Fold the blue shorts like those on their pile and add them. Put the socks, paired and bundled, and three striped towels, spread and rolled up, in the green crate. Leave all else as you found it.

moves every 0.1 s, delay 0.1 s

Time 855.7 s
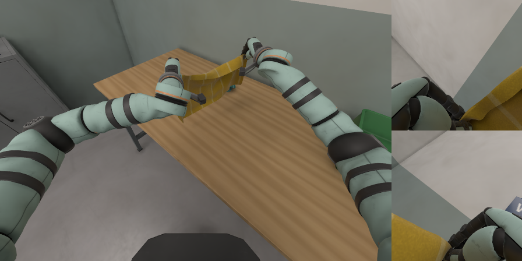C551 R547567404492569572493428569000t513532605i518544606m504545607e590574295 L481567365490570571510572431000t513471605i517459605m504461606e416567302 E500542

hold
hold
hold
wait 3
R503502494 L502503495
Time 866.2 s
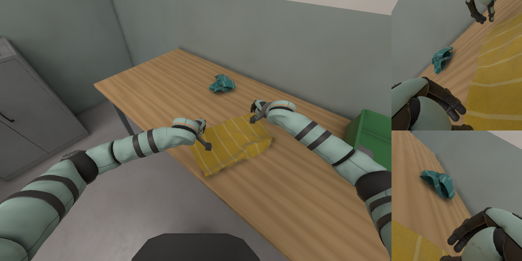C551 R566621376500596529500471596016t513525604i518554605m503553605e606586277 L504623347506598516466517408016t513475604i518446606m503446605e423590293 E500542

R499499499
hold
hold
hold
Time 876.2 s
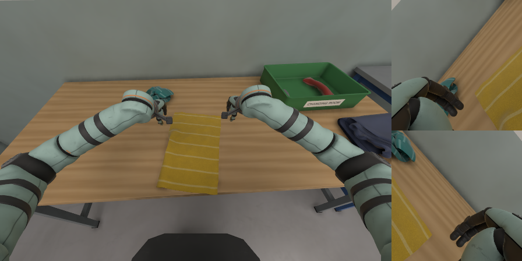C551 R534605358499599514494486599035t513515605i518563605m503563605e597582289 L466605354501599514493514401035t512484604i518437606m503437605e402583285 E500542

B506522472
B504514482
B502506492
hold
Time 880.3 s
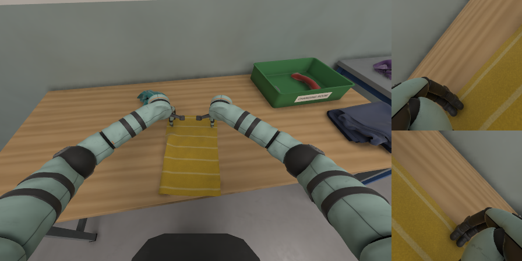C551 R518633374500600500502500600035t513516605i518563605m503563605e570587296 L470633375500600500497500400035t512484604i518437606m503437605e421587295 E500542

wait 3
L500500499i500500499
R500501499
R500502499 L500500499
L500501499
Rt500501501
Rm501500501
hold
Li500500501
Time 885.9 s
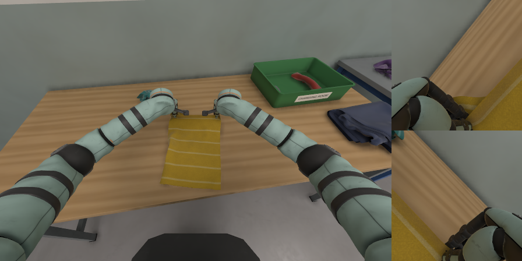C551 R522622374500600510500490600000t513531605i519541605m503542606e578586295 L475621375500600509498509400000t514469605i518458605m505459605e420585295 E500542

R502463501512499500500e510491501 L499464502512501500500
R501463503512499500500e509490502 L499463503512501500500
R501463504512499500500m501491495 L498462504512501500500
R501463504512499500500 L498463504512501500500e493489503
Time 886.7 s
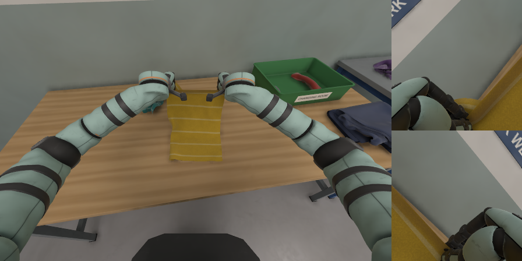C551 R523588379497590544496456589000t514531606i519542605m507542606e584579296 L475588379502590544496544410000t514469605i518458605m505459605e414578297 E500542

R502463508511500500500 L498464508511500500500
R502463509511500501500 L498464509511500500500
R502464509511500501500 L498464510511500500500
R502464510511500500500e499485505 L498465511511500499500
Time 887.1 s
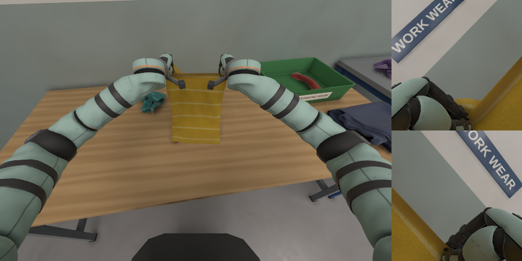C551 R523572383496581558496442581000t514531606i519542605m507542606e584574298 L475572383504582558496558419000t514469605i518458605m505459605e414574299 E500542

R502464512511500500500 L498465512511500499500
R502465513510500501500 L498465513511500500500
R501466513510499501500 L498466514510501500500
R502466514511499500500 L498466515510501500500e503483506
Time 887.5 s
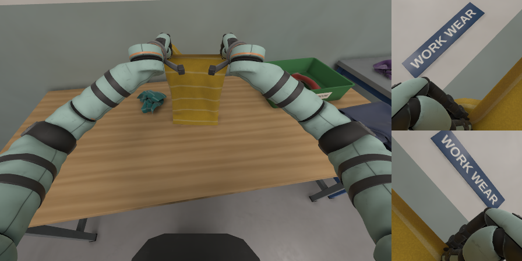C551 R523557389496571570496430571000t513531606i519541605m507542606e583568300 L475557389505571570496570429000t514469605i518458605m505459605e415569301 E500542

R502467514511500500500 L498467514511500500500e504484505
R501473511508500501500 L498474511509500499500
R501481507506500500500 L498481508506500499500
R502490503 L498490504
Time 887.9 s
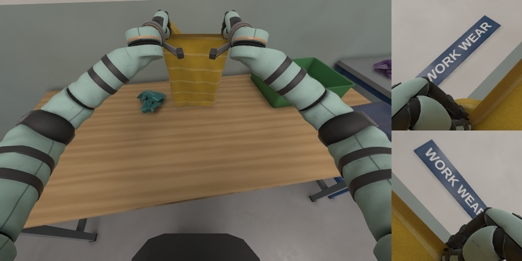C551 R523544395494561579496421561000t513531606i519541605m507542606e581563302 L475544396506561579496579439000t514469605i518458605m505459605e417563303 E500542

R502495501
L498498499
hold
hold
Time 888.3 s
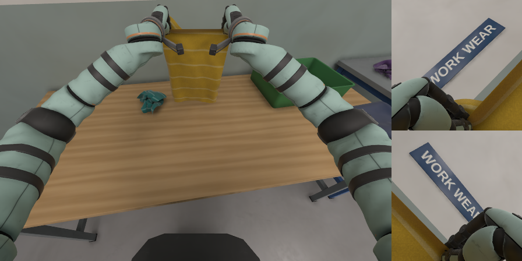C551 R523542396495559581496419559000t513531606i519541605m507542605e580562303 L475542397506559580496580441000t514469605i518458605m505459605e418562303 E500542

hold
hold
R502499499 B498498501
B493490506
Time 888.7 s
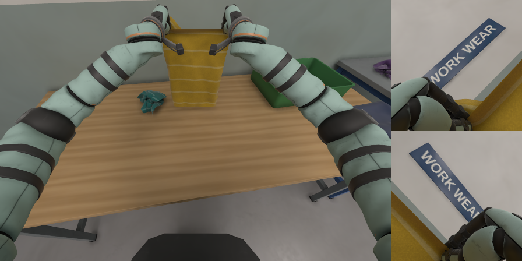C551 R523542396495559581496419559000t513531606i519541605m507542605e580562303 L475542397506559580496581441000t514469605i518458605m505459605e418562303 E500542

B485478514
B477467521
B471459525
B468454528
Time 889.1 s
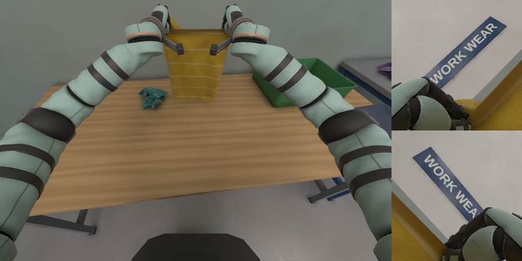C551 R524542396495559581495419559000t513531606i519541605m507542605e583562301 L476542396506560580497580441000t514469605i518458605m505459605e420561302 E500542

B468453529
B470456528
B474462524
R498500502500500500500 B479471519
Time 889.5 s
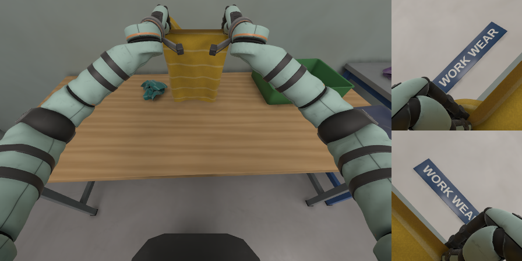C550 R523542397494559581496419558000t513531606i519541605m507542605e579562304 L475541397506559581496581441000t514469605i518458605m505459605e417562304 E500542

B487482511
hold
hold
hold
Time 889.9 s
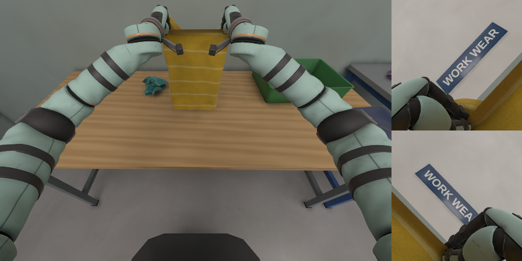C550 R523542397494558581496419558000t513531606i519541605m507542605e578562304 L475541398506559581496581441000t514469605i518458605m505459605e416562305 E500542

hold
hold
R505497496
hold
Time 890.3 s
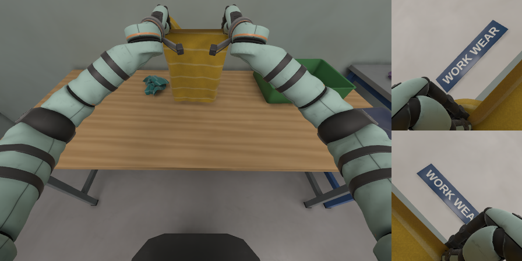C551 R523542396494559581496419558000t513531606i519541605m507542605e581562302 L475542397506559580496581441000t514469605i518458605m505459605e418562303 E500542

hold
hold
hold
R500498498 L500498498
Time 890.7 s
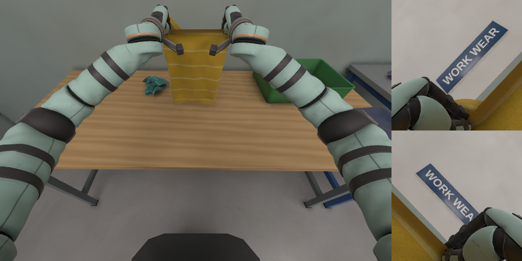C551 R523542396494559581496419558000t513531606i519541605m507542605e580562303 L475542397506559580496581441000t514469605i518458605m505459605e418562303 E500542

hold
hold
hold
hold
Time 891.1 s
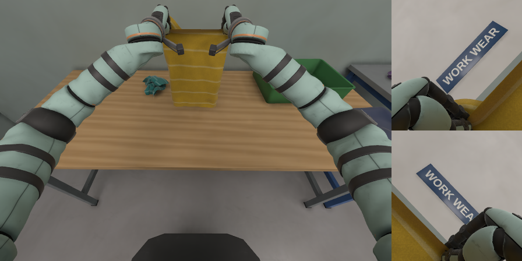C551 R523542396494559581496419558000t513531606i519541605m507542605e580562303 L475542397506559580496581441000t514469605i518458605m505459605e418562303 E500542

hold
hold
hold
hold
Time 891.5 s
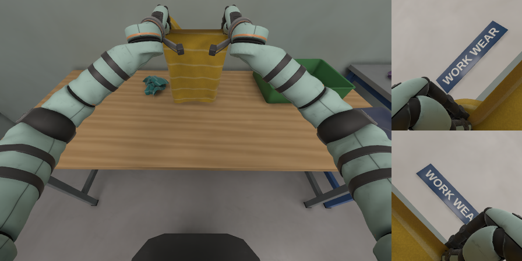C551 R523542396494559581496419558000t513531606i519541605m507542605e580562303 L475542397506559580496581441000t514469605i518458605m505459605e418562303 E500542

hold
hold
hold
hold
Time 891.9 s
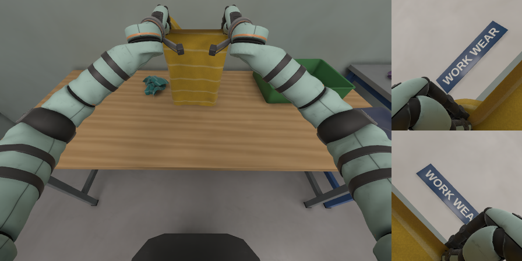C551 R523542396494559581496419558000t513531606i519541605m507542605e580562303 L475542397506559580496581441000t514469605i518458605m505459605e418562303 E500542

hold
hold
hold
hold
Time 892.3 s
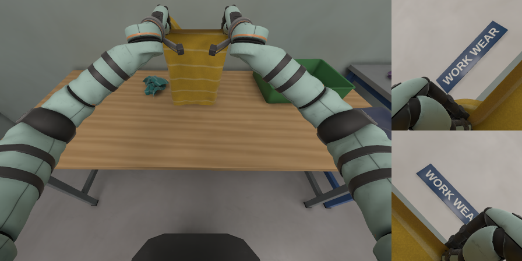C551 R523542396494559581496419558000t513531606i519541605m507542605e580562303 L475542397506559580496581441000t514469605i518458605m505459605e418562303 E500542

hold
hold
hold
hold
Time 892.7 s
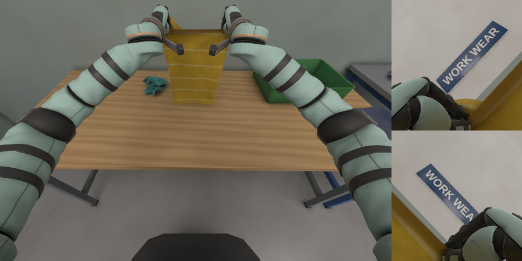C551 R523542396494559581496419558000t513531606i519541605m507542605e580562303 L475542397506559580496581441000t514469605i518458605m505459605e418562303 E500542

hold
hold
hold
hold
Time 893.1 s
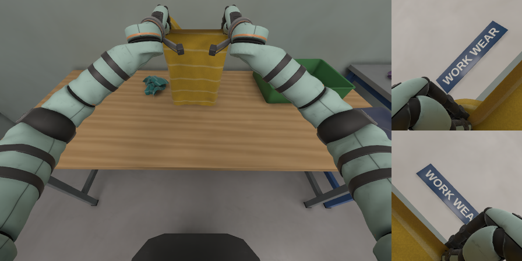C551 R523542396494559581496419558000t513531606i519541605m507542605e580562303 L475542397506559580496581441000t514469605i518458605m505459605e418562303 E500542

hold
hold
hold
hold
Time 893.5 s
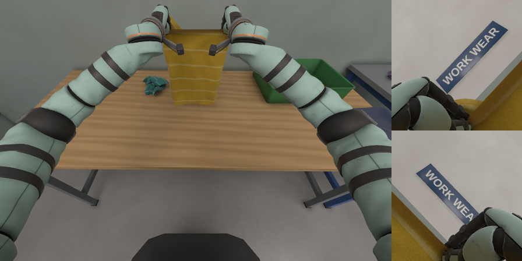C551 R523542396494559581496419558000t513531606i519541605m507542605e580562303 L475542397506559580496581441000t514469605i518458605m505459605e418562303 E500542

hold
hold
hold
hold
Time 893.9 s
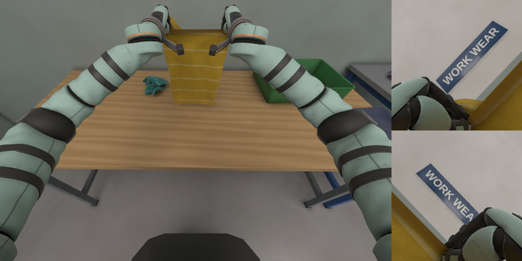C551 R523542396494559581496419558000t513531606i519541605m507542605e580562303 L475542397506559580496581441000t514469605i518458605m505459605e418562303 E500542

hold
hold
hold
hold
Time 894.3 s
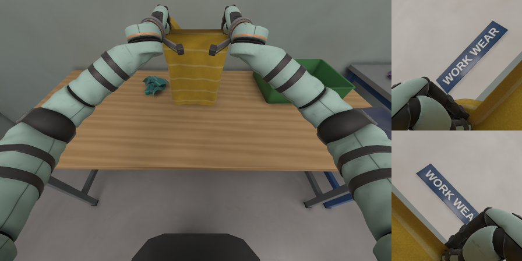C551 R523542396494559581496419558000t513531606i519541605m507542605e580562303 L475542397506559580496581441000t514469605i518458605m505459605e418562303 E500542

hold
hold
hold
R501505497 L499506496
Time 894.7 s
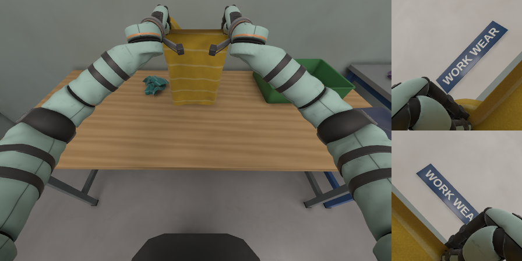C551 R523542396494559581496419558000t513531606i519541605m507542605e580562303 L475542397506559580496581441000t514469605i518458605m505459605e418562303 E500542

R501513494 L499514493
R500521490499500500500 L499521489
R500525487498499500500 L499525485499500501500
R500525483496500499500 L499526481496500501500
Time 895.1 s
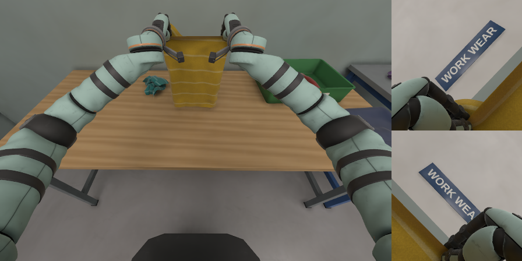C551 R523548394494559581496419559000t513531606i519541605m507542605e581567301 L475548394506559580496581441000t514469605i518458605m505459605e416567302 E500542

R500524480494500499500e507512493 L500524478494500500500e492513493
R500522477493500500500e508511493 L500522476493500500500
R501521475492500500500e507512493 L499521475492500501500
R501520474492500499500e507513492 L499520475492500501500
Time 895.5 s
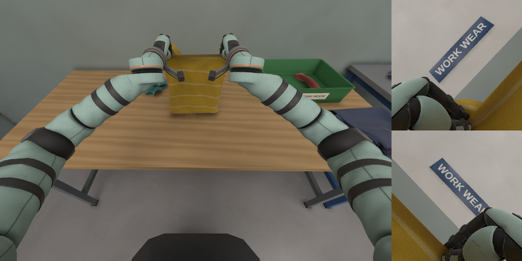C551 R523559386494565576495424565000t513531606i519541605m507542605e585573298 L475559385506565576496576435000t514469605i518458605m505459605e413573298 E500542

R500519474493500499500e506512492 L500519474493500501500
R500518473493500499500 L500519474493499501500
R501518473492500499500 L499519474493499501500
R501519474492500500500 L499519474492500500500
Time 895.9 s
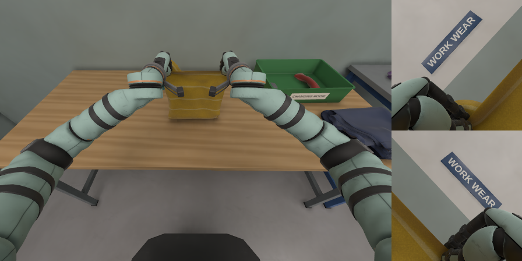C551 R523568374495573569494431572000t513531606i519541605m507542605e588579294 L475568374505573569495569428000t514469605i518458605m505459605e410579295 E500542

R500520474492501500500 L500519474492500500500
R500520474491501499500 L500520475491500501500
R500520475490500499500e502510493 L499521476490500501500e499511493
R500521476490500499500e502509493 L499521476490499501500e499510493
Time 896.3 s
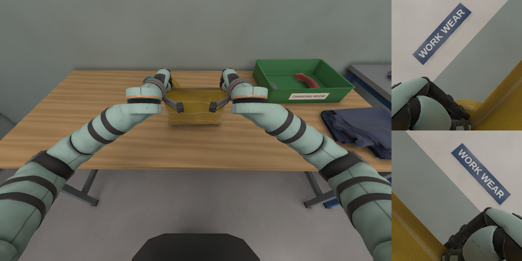C551 R523578363496580559495440580000t513531606i519541605m507542605e589586290 L475577363504580560495560420000t514469605i518458605m505459605e409586291 E500542

R501521476490501499500 L500522476490499501500
R501521476490501499500 L500521476489499501500
R500521477489500499500 L500521476489500501500
R500521477489500499500 L500521476490500501500
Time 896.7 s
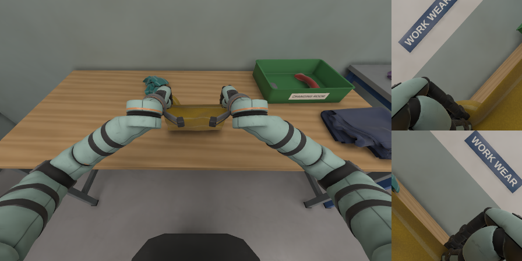C551 R523588353497588547494453588000t513531606i519542605m507542605e589591287 L475588353503588547495547412000t514469605i518458605m505459605e409592287 E500542

R501521476490501499500 L499521476490499501500
R501520475490501499500e498511491 L499521476489499501500e502512491
R500520475490500499500 L500520476489500501500
R500520476489501499500 L500520475489500501500
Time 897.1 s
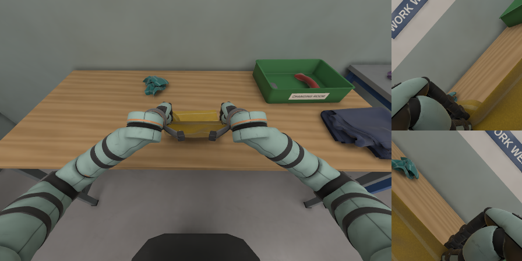C551 R523598342498594533494467594000t514531606i519542605m507542606e588597282 L475598342502594533495533406000t514469605i518458605m505459605e411598283 E500542

R500519476488501499500 L499520475489499501500
R501518475488501499500 L499519475488499501500
R501518474488501499500 L500518474487499501500
R500518474487501499500e495511490 L500518473487499501500e508513489
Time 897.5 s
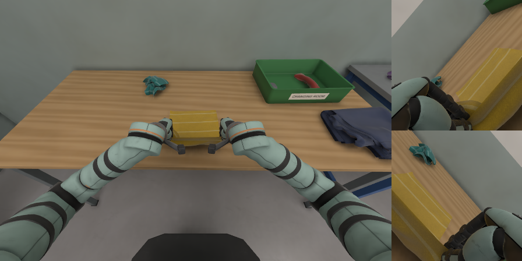C551 R523607331499599517495483598000t514531606i519542605m507542606e586604277 L475607331501599517495517402000t514469605i518458605m505459605e413605277 E500542

R500518474486500499500 L499518474487499501500e507512489
R500517475485500499500 L500517476485499501500e509512490
R500515478485501499500 L500516478485500501500
R500511484488500499500e498501499 L500511484488500501500e504503497
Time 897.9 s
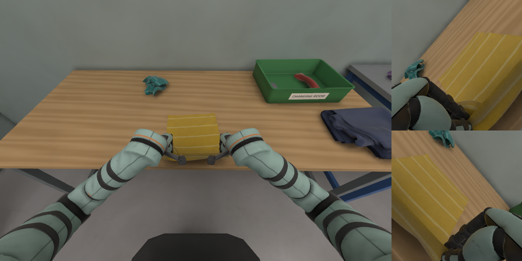C551 R523615319500600497496503600000t514531606i519542605m507542606e583609273 L475615319500600497497497400000t514469605i518458606m505459605e417610272 E500542

R501506490491500500500e504495504 L499506490491500500500e499498503
R501502495495500500500 L499502495494500500500
hold
hold
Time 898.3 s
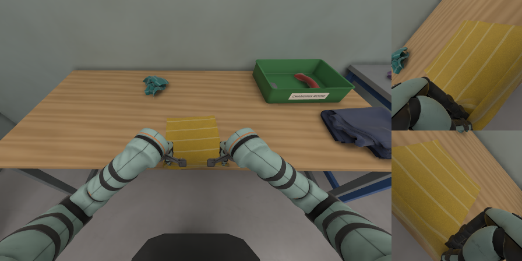C551 R523619314500599483496517599000t514531606i519542605m507542606e583609273 L475619314500599483496483401000t514469605i518458606m505459605e417611272 E500542

hold
R500499501496500500500e502493508 L500499501496500501500e498494507
R500499504491500499500e504486515 L500500504492500501500e496487515
R501500508488501499500e506479521 L500500507488500500500e492480521
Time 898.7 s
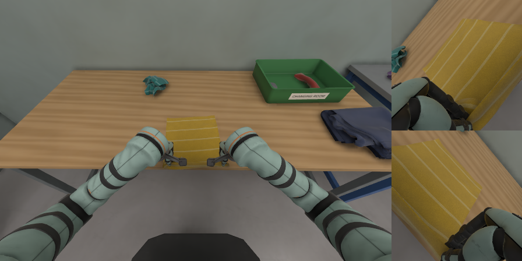C551 R523619314501598481496519598000t514531606i519542605m507542606e584607274 L475619314499598480496480402000t514469605i518458606m505459605e417610273 E500542

R501501510485501500500e507475524 L499501509485500500500e491475525
R501501510483500500500e505474523 L499502510484499501500e493473525
R500502510483500500500e502475521 L499502510484499501500e496475522
R500504511484501500500e498479518 L499504510484500500500e500479518
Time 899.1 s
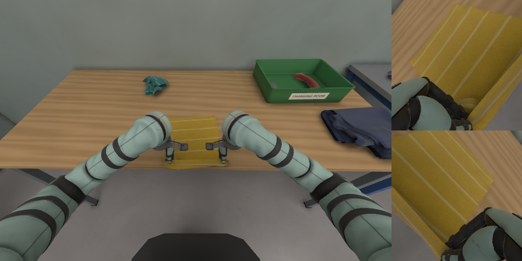C551 R523620317502591460497540591000t514531606i519542605m507542606e586597283 L475620317498592460497460408000t514469605i518458606m505459605e414600283 E500542

R501507511484501500500 L499507510483500500500e503482515
R501509510485500500500 L499509511485499500500e506486513
R501511509487500500500 L499511510487499500500
R501512508490500500500 L499512508489500500500
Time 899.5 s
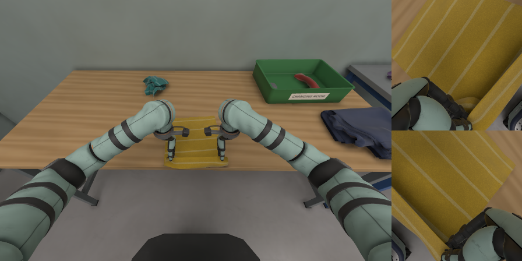C551 R523624321502579439497561579000t514531606i519542605m507542606e584591289 L475624321498579439498439421000t514469605i518458606m505459605e415592290 E500542

R501512506492500500500 L499512506492500500500
R500510504495500499500 L499510503495500500500
R501506502497500499500 L499507501497500500500
R501502500
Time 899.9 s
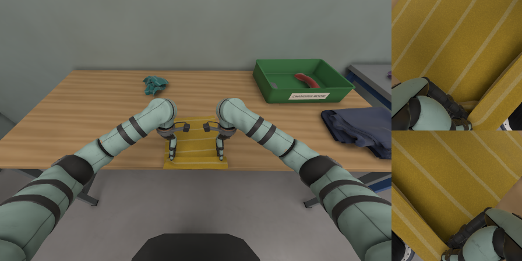C551 R523629323503570429498572570000t514531606i519542606m507542606e579592291 L475629323497570429498429430000t514468605i518458606m505459605e419592291 E500542

L499500500
R501499500
hold
hold
R500498499508500501500t502528487i496482491 L500498499507500500500t502475489
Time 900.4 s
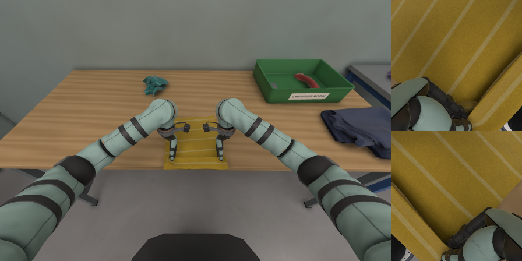C551 R523630324503569428498572569000t514531606i519542606m507542606e578592291 L475630324497569428498428431000t514468605i518458606m505459605e419592291 E500542

R499497498515499501500t501518492i498491495m497497497 L500497498515501499500t501485494i499509496m499500499
R499496498517499501500t500498498i500511501m497512500e505515486 L500496498517501499500t499504499i500491500m499486501
R500497499516499501500t499483499i499521500m498518500e503516486 L500497499516501499500t499517500i499480500m499478501e497515487
R500497500515499501500t500480500i499523500m498521500 L501497500515501499500t498521500i499478499
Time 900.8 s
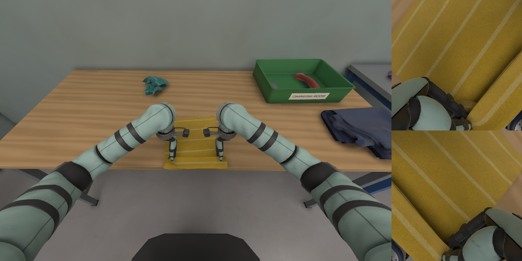C551 R523630324503581441496559581000t513532605i519544606m505544605e581596287 L475630324498581441497441419000t514468604i519455606m504457604e417596287 E500542

R499497501514499501500i499517499m499516499 L501498501514501499500i499482499m500486500
R499498501513499501500t500492500i499507500m499508500 L500498501513501500500t500508500i500492500
R499499500513499501500i500502500m500503500 L500498500512501500500t500502500
R500499500512499501500 L500499500512501499500
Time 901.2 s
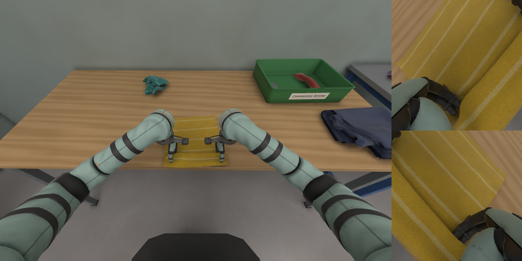C551 R523630325502592460494540591040t513513605i518566605m503565605e583601281 L476630325498592460495460408039t512487604i518434605m504436605e415601282 E500542

R500499500511499501500 L501499500511501499500
R500499501510499500500 L501499501510501500500
R500499501510499500500 L500500501509501500500
R500500501509500501500 L500500501509501499500
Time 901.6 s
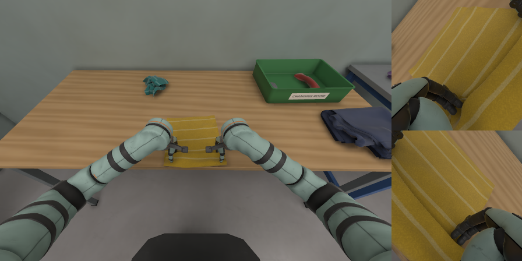C551 R522630327501597476492524597041t513513605i518566606m503566605e584604277 L476630327498597476493476403040t513487604i518434606m504435605e413604278 E500542

R500500501508500501500 L500500501508500499500
R500502501507499500500 L500502501507500499500
R499503500506499500500 L500503501506501500500
R499502500 L500502500
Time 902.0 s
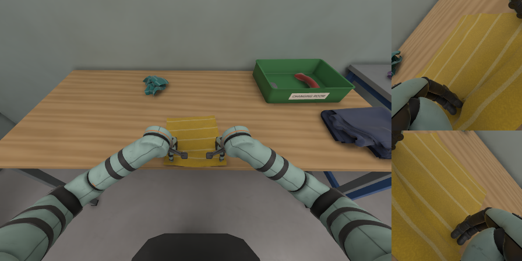C551 R522631328501599488491512599041t513513605i518566606m503566605e586606274 L476631328499599488492488401040t513487604i518434606m504435605e411606275 E500542

L500500499501500500500
L500499499
R500498499 Li500500499
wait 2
L500499499
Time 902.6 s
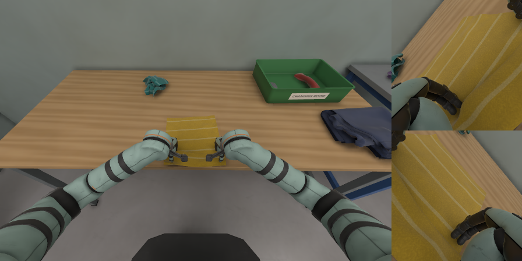C551 R522632328501600491491509599041t513513605i518566606m503566605e587606273 L476632328499600491492491401040t513487604i518434605m504435605e411606275 E500542

hold
L500499499
Li500500501
hold
Lm500499500
R500499498
R500500497 L500500498
R500500496 L500500495
R500500494 L500500493
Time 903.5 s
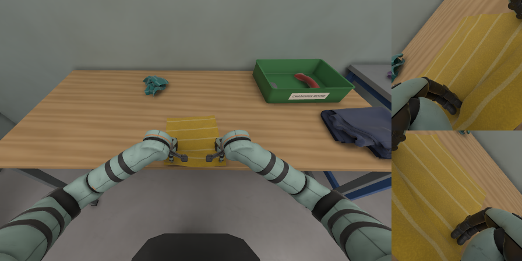C551 R522632328501600491491509599041t513513605i518566606m503566605e587607273 L476632328499600491492491401041t513487604i518434606m504434605e411606274 E500542

R500499493 L500500493
R500498493 L500500493i500502499
R500499493 L500500492
R500499493 L500500492
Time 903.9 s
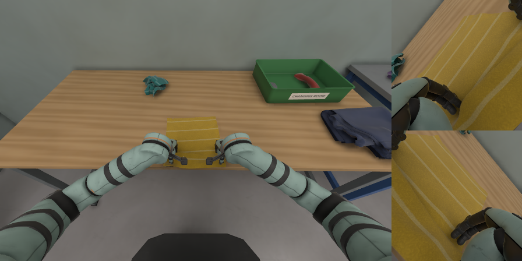C551 R522632326500600491491509599041t513513605i518566606m503566605e587607272 L476632326499600492492492401041t513487604i518433606m504434605e410607273 E500542

R500498494 L500500493
R500499495 L500500494
R500499497
hold
